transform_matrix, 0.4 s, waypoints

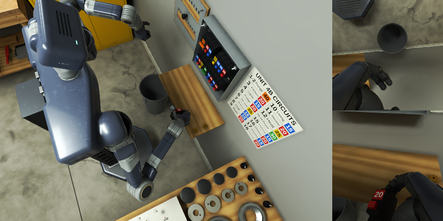R 422 -113 938, -6 58 -81, 98 -10 -15, 68, tips 16 5 125, 23 88 125, 6 88 125, -10 43 56, -22 42 51. L 455 381 1155, 78 45 -43, 34 27 90, 42, tips 16 -20 124, 23 -77 125, 6 -76 125, -10 -40 66, -21 -39 59. Base. Camera 141 -443 1989, 20 34 -92, 90 -44 3
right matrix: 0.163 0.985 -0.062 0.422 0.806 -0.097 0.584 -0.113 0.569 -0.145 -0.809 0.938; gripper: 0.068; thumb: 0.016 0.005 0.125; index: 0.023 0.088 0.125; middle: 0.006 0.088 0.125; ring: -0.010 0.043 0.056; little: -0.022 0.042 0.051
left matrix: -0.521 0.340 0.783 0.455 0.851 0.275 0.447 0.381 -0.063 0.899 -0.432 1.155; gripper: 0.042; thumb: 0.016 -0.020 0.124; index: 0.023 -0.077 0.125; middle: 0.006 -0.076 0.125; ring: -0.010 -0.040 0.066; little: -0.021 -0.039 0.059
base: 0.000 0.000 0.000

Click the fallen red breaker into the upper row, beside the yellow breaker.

right matrix: -0.005 0.997 -0.079 0.463 0.618 0.066 0.783 -0.106 0.786 -0.045 -0.616 0.945; gripper: 0.053; thumb: 0.020 0.071 0.098; index: 0.021 0.051 0.118; middle: 0.005 0.055 0.116; ring: -0.011 0.042 0.056; little: -0.021 0.042 0.051
left matrix: -0.217 0.162 0.963 0.551 0.975 0.083 0.206 0.372 -0.046 0.983 -0.176 1.181; gripper: 0.041; thumb: 0.014 -0.018 0.124; index: 0.023 -0.075 0.125; middle: 0.006 -0.075 0.125; ring: -0.011 -0.040 0.066; little: -0.021 -0.039 0.060
